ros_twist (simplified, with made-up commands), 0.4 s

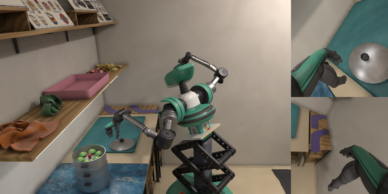R 418 -325 344, 1 0 -100, 100 0 1, 96, tips 15 -12 123, 21 106 124, 4 106 125, -13 107 122, -28 104 102. L 349 533 122, 0 1 -100, -100 -8 0, 43, tips 15 -18 124, 24 -76 125, 6 -76 125, -9 -40 66, -22 -39 60. Base. Camera -886 1450 885, 67 -68 -31, -73 -68 -8

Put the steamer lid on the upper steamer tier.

right_twist: {linear: {x: 0.000, y: 0.000, z: 0.000}, angular: {x: 0.00, y: 0.00, z: 0.00}}
right_gripper: {position: 0.096}
right_thumb: {thumb_x: 0.000, thumb_y: 0.000, thumb_z: 0.000}
right_index: {index_x: 0.000, index_y: 0.000, index_z: 0.000}
right_middle: {middle_x: 0.000, middle_y: 0.000, middle_z: 0.000}
right_ring: {ring_x: 0.000, ring_y: 0.000, ring_z: 0.000}
right_little: {little_x: 0.000, little_y: 0.000, little_z: 0.000}
left_twist: {linear: {x: 0.054, y: -0.176, z: -0.082}, angular: {x: -0.01, y: 0.02, z: -0.35}}
left_gripper: {position: 0.043}
left_thumb: {thumb_x: 0.000, thumb_y: 0.000, thumb_z: 0.000}
left_index: {index_x: 0.000, index_y: 0.000, index_z: 0.000}
left_middle: {middle_x: 0.000, middle_y: 0.000, middle_z: 0.000}
left_ring: {ring_x: 0.000, ring_y: 0.000, ring_z: 0.000}
left_little: {little_x: 0.000, little_y: 0.000, little_z: 0.000}
cmd_vel: {linear: {x: 0.000, y: 0.000}, angular: {z: 0.000}}
